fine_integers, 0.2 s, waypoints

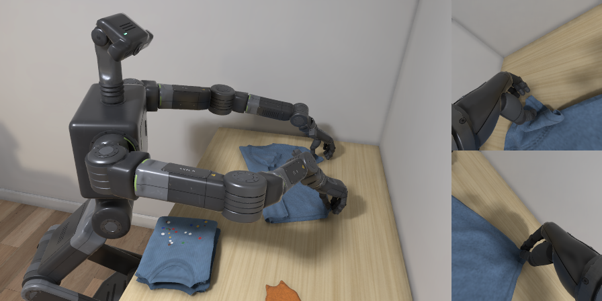R 675 -122 41, 12 1 -99, 99 2 12, 0, tips 16 38 125, 21 52 126, 8 51 126, -13 47 122, -28 49 110. L 760 195 16, 2 0 -100, -100 -3 -2, 42, tips 15 -18 124, 21 -75 126, 3 -76 125, -13 -75 121, -28 -77 109. Base. Camera 239 -918 791, 10 84 -54, 99 -12 -1
67497,-12225,4097,21402,21851,1357,0,1606,3817,12479,2057,5184,12607,841,5117,12622,-1257,4681,12197,-2800,4853,10953,76042,19487,1636,-22385,21812,-248,4229,1523,-1806,12410,2067,-7513,12553,347,-7557,12509,-1251,-7523,12144,-2762,-7735,10901,0,0,0

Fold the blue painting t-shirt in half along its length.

67587,-12190,4147,21465,21909,1280,0,2070,7723,10315,1916,2918,11524,519,3892,11983,-1256,4712,12195,-2784,4905,10951,76042,19487,1236,-22387,21811,-252,4155,1557,-1829,12354,2158,-7515,12551,360,-7578,12566,-1243,-7444,12223,-2743,-7675,10900,24,-9,1
